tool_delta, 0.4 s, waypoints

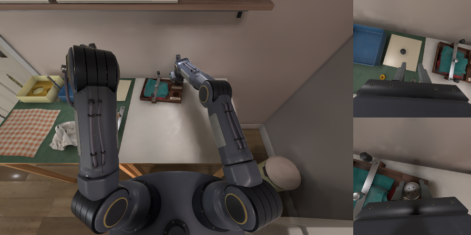R 3 667 729, -13 87 48, 96 0 26, 37. L -359 527 599, -4 87 49, 100 -1 9, 32. Base. Head 0 57. Camera 716, 0 84 54, 100 0 0

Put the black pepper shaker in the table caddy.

R498500502500500500514 L500500500 B500500500 E501500
